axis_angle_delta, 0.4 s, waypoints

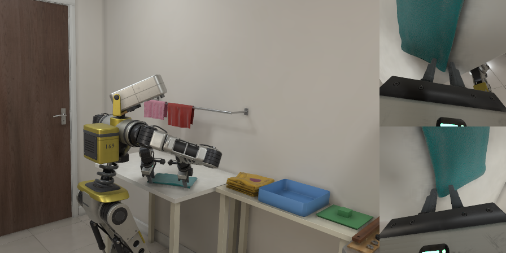R 405 -100 30, 41 27 -87, 73 47 50, 30. L 292 74 31, 42 27 -87, -73 -47 -50, 30. Base. Camera -833 -1451 649, 67 73 -16, 74 -67 4

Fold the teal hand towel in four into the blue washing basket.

right position: -0.7 -0.4 2.9; rotation: -0.55 0.84 -0.01 3.5; gripper: 3.4
left position: -0.8 -0.4 2.9; rotation: -0.51 0.86 -0.02 3.7; gripper: 3.4
base: 0.0 0.0 0.0
